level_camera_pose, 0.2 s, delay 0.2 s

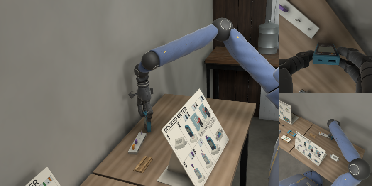R -39 802 1504, 1 100 0, -33 0 95, 50, tips 0 -36 176, 15 36 178, -15 37 178. Base. Camera 894, -4 40 91, 100 10 0
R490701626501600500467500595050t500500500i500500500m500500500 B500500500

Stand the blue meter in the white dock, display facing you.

R492697626501600500469500595035t500524493i500481495m500479495
